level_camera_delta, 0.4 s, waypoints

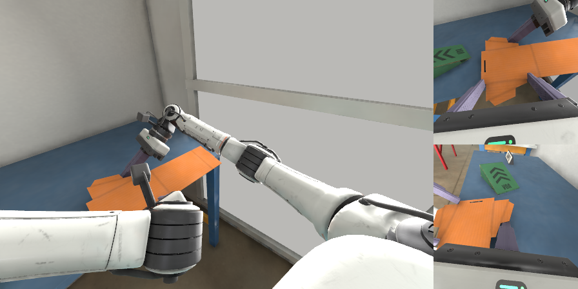R -294 348 360, -60 62 -51, -65 0 76, 0. L -192 349 233, -56 65 51, 68 0 73, 122. Base. Camera 1186, 0 52 85, 100 0 0

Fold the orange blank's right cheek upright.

R500500500 L500488499498504499466 B500500500
